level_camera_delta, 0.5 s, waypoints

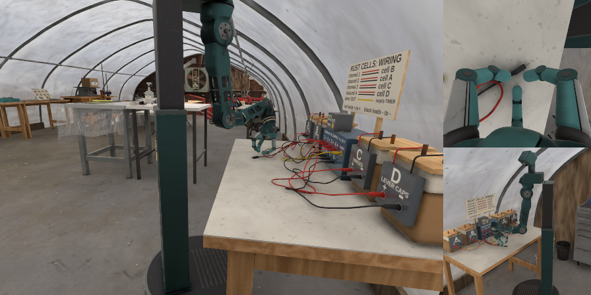R 191 297 1062, -40 89 -23, -82 -22 53, 25, tips 0 -21 137, 18 10 137, -18 11 137. Base. Camera 327, 1 25 97, 100 -2 0

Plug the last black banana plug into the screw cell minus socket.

R492526496496512508501t500500500i500500500m500500500 B500500499
